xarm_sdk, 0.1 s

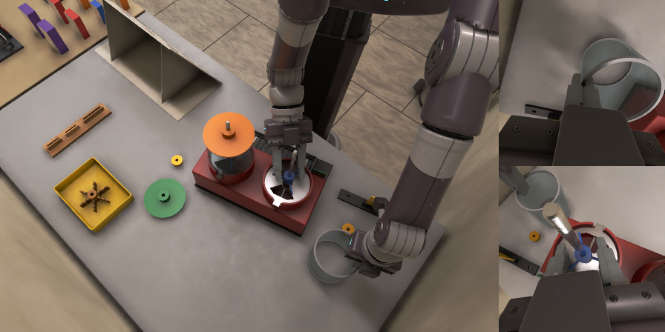R 429 -5 977, 65 26 -71, 38 -93 0, 40. L 560 190 902, 1 0 -100, -10 -99 0, 4. Base. Camera 756 -4 1667, -42 -12 -90, -27 96 0
right.set_servo_cartesian([429.3, -5.3, 976.6, 179.9, -44.5, 22.4])
right.set_gripper_position(366)
left.set_servo_cartesian([559.6, 190.5, 902.2, -179.7, -0.4, -5.8])
left.set_gripper_position(40)
base.move(0.0, 0.0, 0.0)

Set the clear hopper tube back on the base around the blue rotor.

right.set_servo_cartesian([409.8, -14.6, 1003.9, 179.8, -44.3, 22.4])
right.set_gripper_position(393)
left.set_servo_cartesian([558.5, 189.1, 934.6, -179.9, -0.2, -5.8])
left.set_gripper_position(4)
base.move(-0.1, 0.1, 0.0)
